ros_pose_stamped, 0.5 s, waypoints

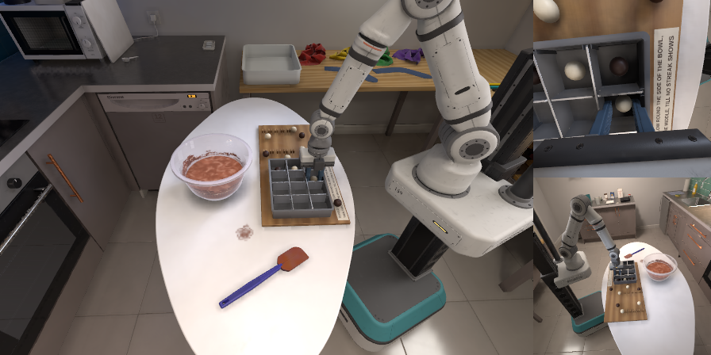R 368 -234 38, -1 1 -100, -92 40 1, 31. Base. Camera 818 307 688, -32 -65 -69, -90 44 1
pose: {position: {x: 0.3681, y: -0.2337, z: 0.0385}, orientation: {x: 0.548, y: -0.836, z: -0.006, w: 0.003}}
gripper: {position: 0.0309}
base: {forward: 0.0000, left: 0.0000, turn_left: 0.000}

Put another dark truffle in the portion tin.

pose: {position: {x: 0.3683, y: -0.2339, z: 0.0548}, orientation: {x: 0.550, y: -0.835, z: -0.002, w: 0.001}}
gripper: {position: 0.0308}
base: {forward: -0.0001, left: 0.0000, turn_left: -0.001}
